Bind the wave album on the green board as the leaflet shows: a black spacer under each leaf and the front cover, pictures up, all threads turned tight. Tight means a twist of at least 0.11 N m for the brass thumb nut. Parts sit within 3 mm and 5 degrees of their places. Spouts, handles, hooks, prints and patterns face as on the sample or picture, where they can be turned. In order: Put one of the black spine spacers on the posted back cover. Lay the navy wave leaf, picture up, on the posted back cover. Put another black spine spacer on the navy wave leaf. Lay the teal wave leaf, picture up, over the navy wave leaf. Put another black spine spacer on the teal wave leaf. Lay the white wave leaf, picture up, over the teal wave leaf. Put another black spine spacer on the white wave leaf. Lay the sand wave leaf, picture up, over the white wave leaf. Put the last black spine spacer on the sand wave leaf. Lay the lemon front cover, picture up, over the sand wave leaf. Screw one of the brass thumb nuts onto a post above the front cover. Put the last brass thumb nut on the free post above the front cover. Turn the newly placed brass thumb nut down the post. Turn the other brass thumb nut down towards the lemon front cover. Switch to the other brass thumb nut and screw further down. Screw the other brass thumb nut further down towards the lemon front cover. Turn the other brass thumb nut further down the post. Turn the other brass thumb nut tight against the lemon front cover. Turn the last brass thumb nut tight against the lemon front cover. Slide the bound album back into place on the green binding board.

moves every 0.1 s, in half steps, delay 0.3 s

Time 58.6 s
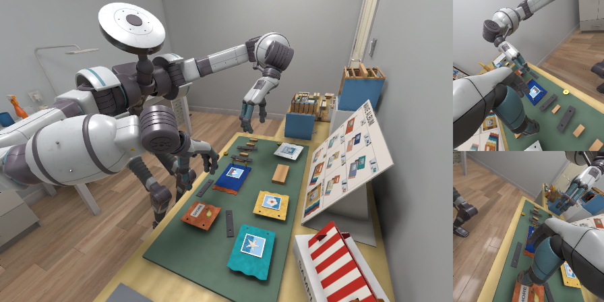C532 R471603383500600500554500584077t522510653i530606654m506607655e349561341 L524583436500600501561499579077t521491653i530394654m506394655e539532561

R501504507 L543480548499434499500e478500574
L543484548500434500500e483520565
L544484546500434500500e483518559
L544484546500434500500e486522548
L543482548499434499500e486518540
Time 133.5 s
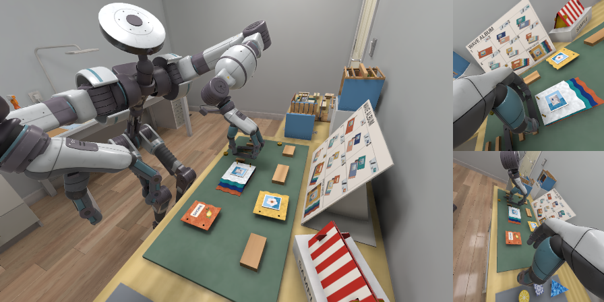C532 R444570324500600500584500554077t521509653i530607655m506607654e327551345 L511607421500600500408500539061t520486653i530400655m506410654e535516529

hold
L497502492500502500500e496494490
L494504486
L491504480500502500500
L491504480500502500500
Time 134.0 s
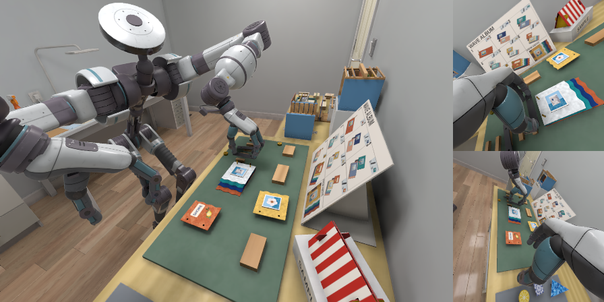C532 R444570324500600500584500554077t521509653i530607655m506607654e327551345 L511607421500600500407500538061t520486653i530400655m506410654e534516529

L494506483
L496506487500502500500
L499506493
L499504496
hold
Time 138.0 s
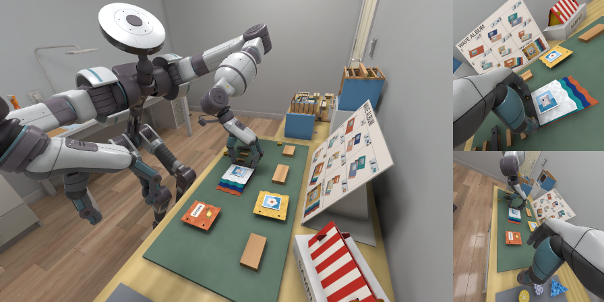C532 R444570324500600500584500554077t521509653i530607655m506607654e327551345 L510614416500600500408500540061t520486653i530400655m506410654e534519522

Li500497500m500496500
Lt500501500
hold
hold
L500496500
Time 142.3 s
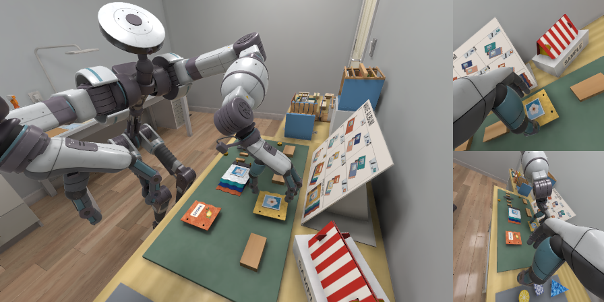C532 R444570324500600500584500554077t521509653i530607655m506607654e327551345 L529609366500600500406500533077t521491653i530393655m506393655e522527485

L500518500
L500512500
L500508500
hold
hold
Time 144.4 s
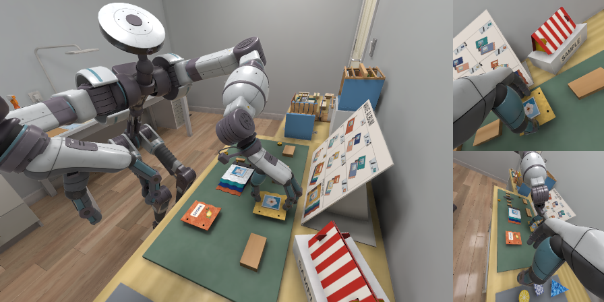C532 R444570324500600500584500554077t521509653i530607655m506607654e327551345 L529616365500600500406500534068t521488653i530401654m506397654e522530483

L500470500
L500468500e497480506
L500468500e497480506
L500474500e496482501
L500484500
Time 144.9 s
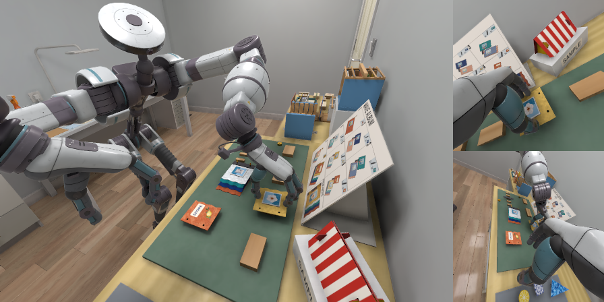C532 R444570324500600500584500554077t521509653i530607655m506607654e327551345 L530611365500600500406500534068t522487653i530401654m506397654e522528484

hold
hold
L500500500
hold
L500498500500502500500
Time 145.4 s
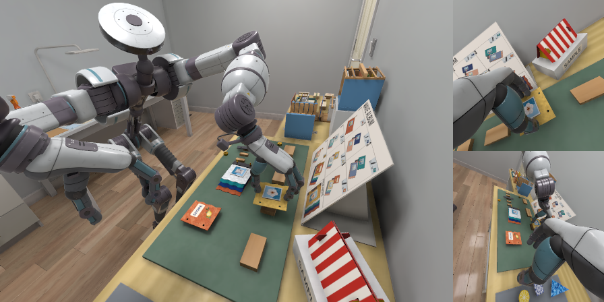C532 R444570324500600500584500554077t521509653i530607655m506607654e327551345 L530606365500600500406500534068t522487653i530401654m506396654e521525484

L499498501500504500500
L497498503500508500500
L496496507500516500500
L493492510500524500500
L493490516500532500500
L490490518500540500500e523492545
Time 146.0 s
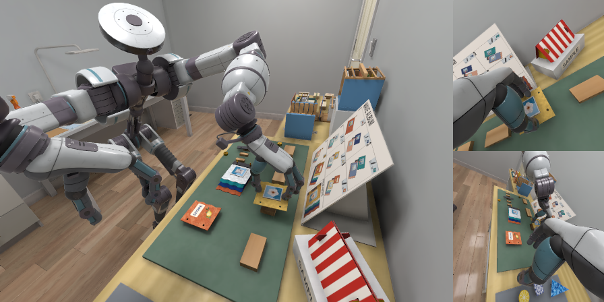C532 R444570324500600500584500554077t521509653i530607655m506607654e327551345 L529606365500600500408500538064t522485653i530406654m505394655e522525485

L490488521500548500500
L486486523499554501500
L486490526499558501500e533510566
L486492526499560501500e529510562
L486492526501560501500
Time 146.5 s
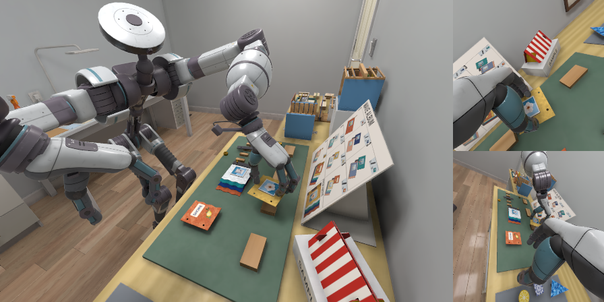C532 R444570324500600500584500554077t521509653i530607655m506607654e327551345 L526603369501600501426500567064t522484653i530406654m505394655e527523495

L485494527501560501500
L486494526500560503500
L486498526500560503500e521538541
L486500526500560503500e519540532
L485500527500560503500e517546528
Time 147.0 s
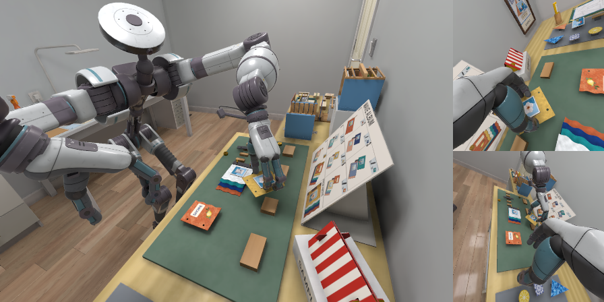C532 R444570324500600500584500554077t521509653i530607655m506607654e327551345 L522601376501600500469500595064t522484653i530406654m505394655e533527510

L483498526500560503500e514552517
L486500526501560501500e511558508
L485500524501562501500e507556499
L485502524501562501500e504550496
L483502526501560501500e501548487
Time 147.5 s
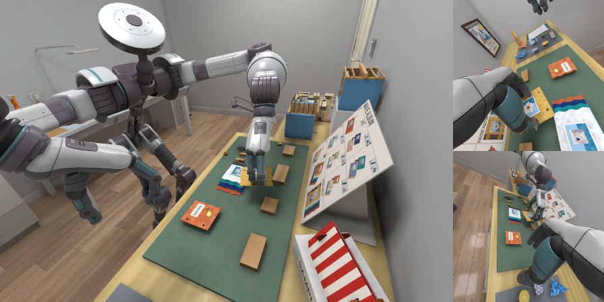C532 R444570324500600500584500554077t521509653i530607655m506607654e327551345 L518600382501600500521500598064t522484653i530406654m505394655e538537518

L483502526503560503500e497540477
L483500526503560503500e494532472
L485502524501560501500e493526470
L483506526501560501500e491524466
L483506526503562500500e488518463
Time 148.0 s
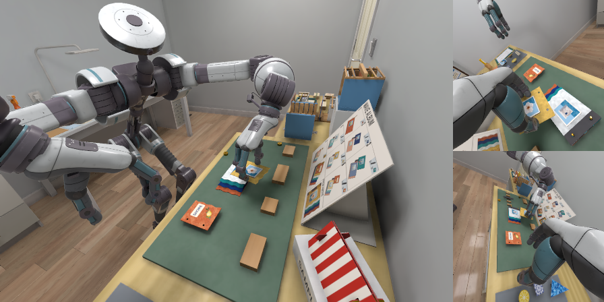C532 R444569324500600500584500554077t521509653i530607655m506607654e327551345 L514600388501600499568500574064t522484653i530406654m505394655e539549516

L483506526503562500500e486516455
L485508524503560500500e486512458
L485508524503560500500e484508456
L485512524503558500500e484508456
L483512523503554500500e486506463
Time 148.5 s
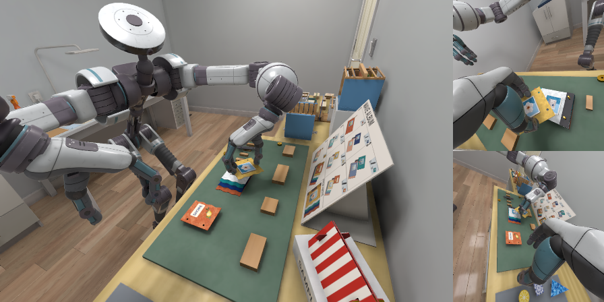C532 R444570324500600500584500554077t521509653i530607655m506607654e327551345 L510601394501600499596500529064t522484653i530406654m505394655e537555508

L486514523503548500500e487506465
L487512518503544500500e487504470
L490510516503540500500e489502477
L490512513501534499500
L492510511501528499500
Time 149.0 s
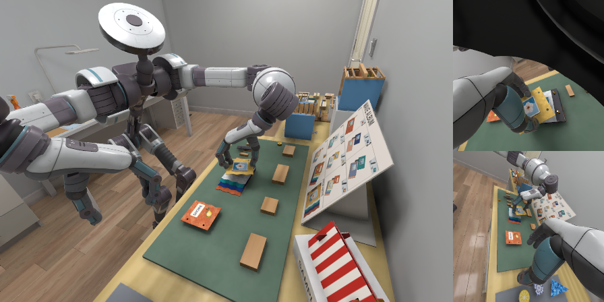C532 R444570324500600500584500554077t521509653i530607655m506607654e327551345 L506604400500600499599500483064t522484653i530406654m505394655e534557500

L494506509501522499500
L496506507503518500500
L497504506503512500500
L497504503501506499500
L499500501
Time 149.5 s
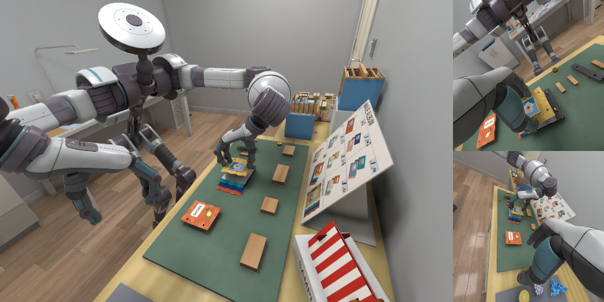C532 R444570324500600500584500554077t521509653i530607655m506607654e327551345 L504606403500600499591500458064t522484653i530406654m505394655e532558496

L499500501500502500500
hold
hold
hold
hold
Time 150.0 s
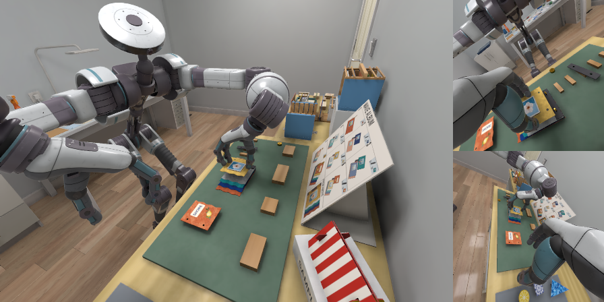C532 R444570324500600500584500554077t521509653i530607655m506607654e327551345 L504607404500600500589500453064t522484653i530406654m505394655e531558495

hold
L504502504
L509504508
L510506513
L510506513
L507506510e504498510
L506506508e504496510
L504506504
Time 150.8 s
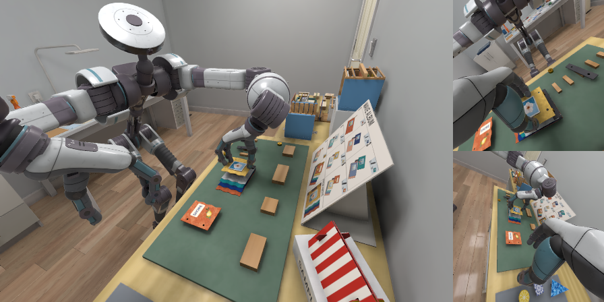C532 R444570324500600500584500554077t521509653i530607655m506607654e327551345 L505608405500600500589500453064t522484653i530406654m505394655e532559496

hold
hold
hold
L497502500500502500500
L496504501
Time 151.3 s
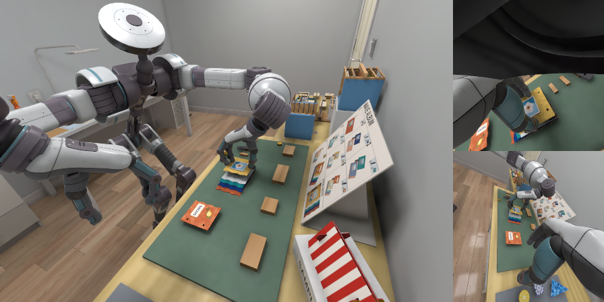C532 R444570324500600500584500554077t521509653i530607655m506607654e327551345 L506609407500600500589500453064t522484653i530406654m505394655e533559498

L496506501
L499506501
L497504500
L497504500
L499504499
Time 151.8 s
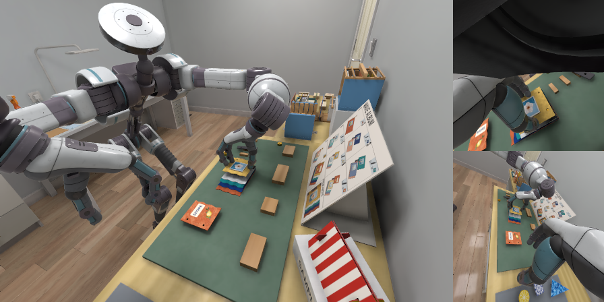C532 R444570324500600500584500554077t521509653i530607655m506607654e327551345 L506610407500600500588500453064t522484653i530406654m505394655e533559498

L500506500
hold
L500504500
hold
hold
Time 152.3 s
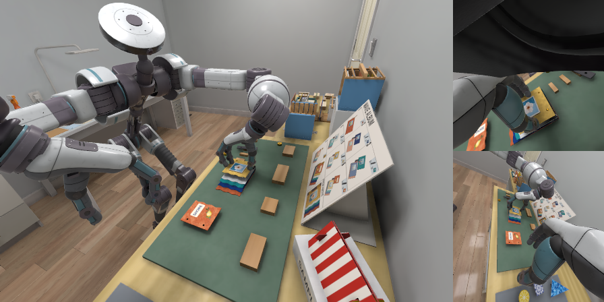C532 R444570324500600500584500554077t521509653i530607655m506607654e327551345 L505611407500600500588500453064t522484653i530406654m505394655e533560498

hold
L501500501
L501502501
hold
L497504500
hold
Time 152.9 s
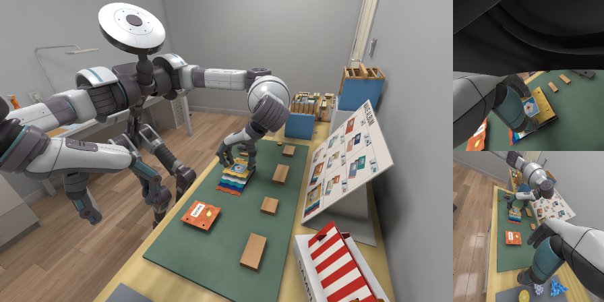C532 R444570324500600500584500554077t521509653i530607655m506607654e327551345 L505611407500600500588500453064t522484653i530406654m505394655e533560498

L500502497
L501502499
L503502500
L501502501
L501502501
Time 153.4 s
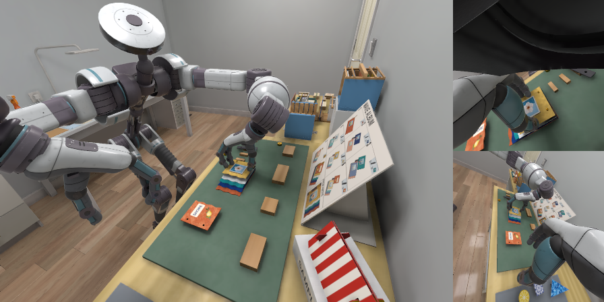C532 R444570324500600500584500554077t521509653i530607655m506607654e327551345 L505612407500600500588500453064t522484653i530406654m505394655e533561498

L499502501
L499502499
L499504499
hold
L500504500
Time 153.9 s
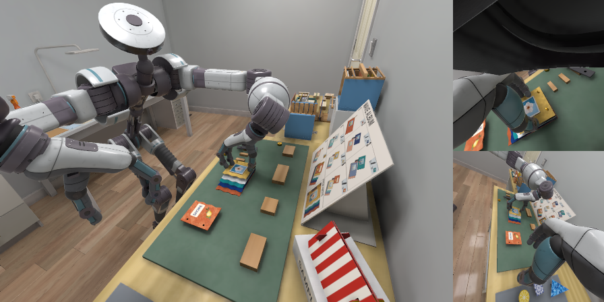C532 R444570324500600500584500554077t521509653i530607655m506607654e327551345 L505613407500600500588500453064t522484653i530406654m505394655e533561498

hold
hold
hold
Lt500491500i500499501m501507499
Lt500499500i500492501m501502499
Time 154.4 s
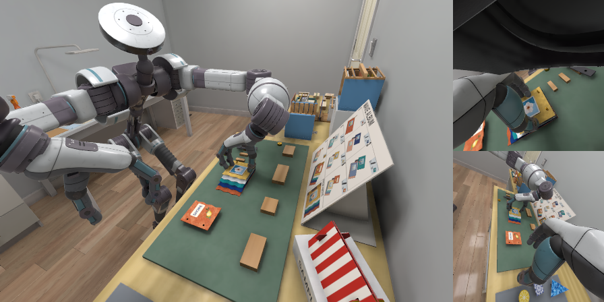C532 R444570324500600500584500554077t521509653i530607655m506607654e327551345 L505613407500600500588500453064t522484653i530406654m505394655e533561498

L500500500t499509500i500485501m501497499
Lt499512500i500484500m500495500
Li500487500m500494500
Li500494500
Li500499500
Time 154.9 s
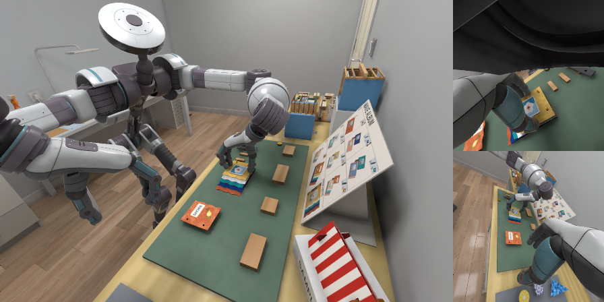C532 R444570324500600500584500554077t521509653i530607655m506607654e327551345 L505613407500600500588500453073t522488654i530396655m506393654e533561498

hold
L500496500
L500488500
L500478500e501484504
L500470500e501478504
L500470500
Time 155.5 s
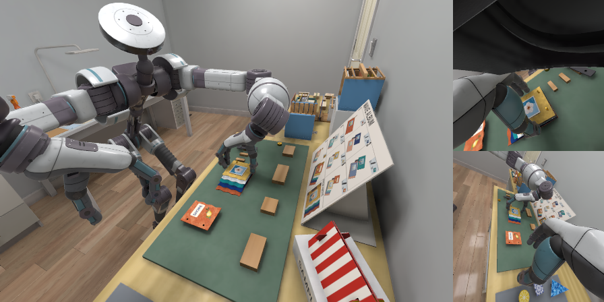C532 R444570324500600500584500554077t521509653i530607655m506607654e327551345 L505613407500600500588500453087t521496653i530388655m506388654e533561498

L500480500
L500490500
hold
hold
hold
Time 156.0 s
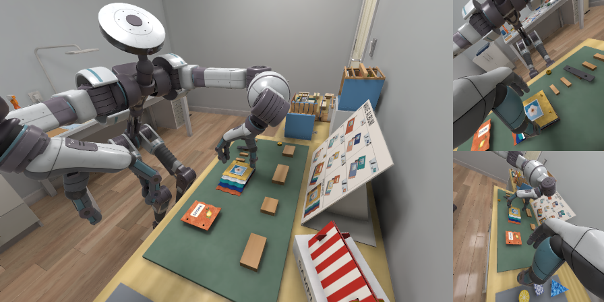C532 R444570324500600500584500554077t521509653i530607655m506607654e327551345 L505607407500600500588500453088t521496653i530388655m506388654e533558498

L500498503500494500500t500498500i500502500m500504500
L501496507500488500500t500496500i500504500m500505500
L503494511500476500500
L503492517500464500500t500496500i500503500e519498547
L506492525500450500500t500494500i500503500m500502500e526496571
L507490530499440501500t500501500i500500499m500501500e529496585
